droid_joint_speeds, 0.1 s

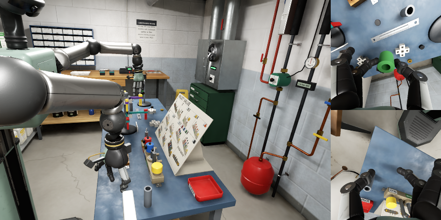R joints 118 64 -126 134 -74 1 36, 383 -303 101, 1 0 -100, -50 87 -1, 51, tips 0 -35 145, 23 102 129, 0 34 147, -23 102 129. L joints 119 58 -124 68 -80 19 -21, 582 533 192, 11 -5 -99, 48 88 1, 31, tips 0 26 145, 23 -77 145, 0 -22 146, -23 -86 142. Torso joints 746. Base. Camera 387 -840 564, 26 90 -35, 96 -26 5

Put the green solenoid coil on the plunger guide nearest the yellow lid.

[-0.06, 0.15, -0.10, -0.02, 0.03, -0.14, -0.17, 0.59, 0.000, 0.000, 0.000, 0.000, 0.000, 0.000, 0.000, 0.000, 0.000, 0.000, 0.000, 0.000, 0.35, -0.37, -0.34, 0.24, 0.09, 0.38, -0.21, 0.88, 0.000, 0.012, 0.007, 0.000, 0.000, 0.000, 0.000, -0.011, 0.001, 0.000, 0.000, 0.000, 0.004, 0.000, 0.000, 0.00]
